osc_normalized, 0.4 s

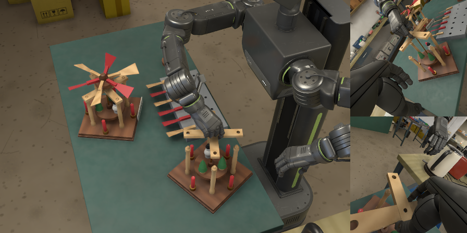R 377 207 228, -16 -7 -98, -44 90 1, 24, tips 12 13 104, 12 63 105, 5 37 53, -9 36 47, -18 35 43. L 236 423 262, 0 0 -100, -82 58 0, 36, tips 12 -15 104, 18 -63 105, 3 -64 105, -10 -64 102, -23 -66 92. Base. Camera 739 935 1233, -21 -62 -75, -94 33 -1

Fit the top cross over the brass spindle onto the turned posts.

[-0.001, -0.004, -0.034, 0.000, 0.000, 0.000, 0.77, 0.000, 0.000, 0.000, 0.000, 0.000, 0.000, 0.000, 0.000, 0.000, 0.000, 0.000, 0.000, 0.000, 0.000, 0.000, 0.000, 0.000, 0.000, 0.000, 0.000, 0.000, 0.11, 0.000, 0.000, 0.000, 0.000, 0.000, 0.000, 0.000, 0.000, 0.000, 0.000, 0.000, 0.000, 0.000, 0.000, 0.000, 0.000, 0.000, 0.000]
